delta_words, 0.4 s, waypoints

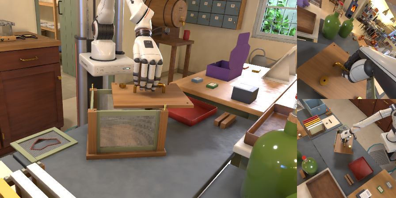R 34 330 947, 0 100 1, 27 1 -96, 0, tips 21 58 176, 30 77 178, 5 73 178, -18 76 173, -40 74 155. Base. Camera 1282, 3 38 92, 100 -8 0

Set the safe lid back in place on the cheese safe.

R right 1 up 19 near 1 ccw 1t502519493i499490497m501495498r501497499l500500500
